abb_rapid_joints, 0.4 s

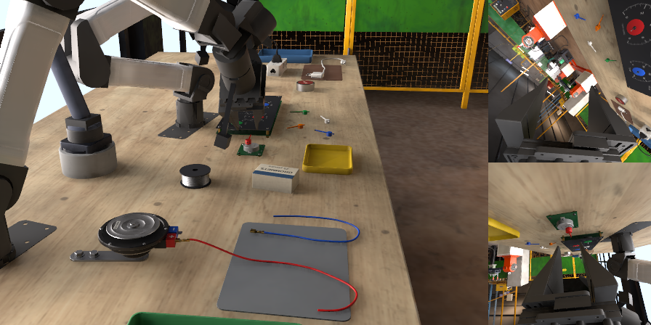R joints 62 27 94 20 65 -32, 252 167 61, -10 71 -70, -98 -20 -7, 35. L joints -61 -76 146 53 54 22, 218 350 168, 85 31 -43, -53 59 -61, 75. Camera 583 -707 369, -33 86 -38, 93 36 -1
T_ROB_R: MoveAbsJ [62.0,26.6,94.0,19.9,65.2,-32.3], vmax, fine, tool0;
T_ROB_R: g_MoveTo 35.0;
T_ROB_L: MoveAbsJ [-60.8,-76.4,145.8,52.7,53.9,22.2], vmax, fine, tool0;
T_ROB_L: g_MoveTo 75.0;

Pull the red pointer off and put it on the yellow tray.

T_ROB_R: MoveAbsJ [62.0,30.1,93.0,18.7,63.4,-31.3], vmax, fine, tool0;
T_ROB_R: g_MoveTo 24.9;
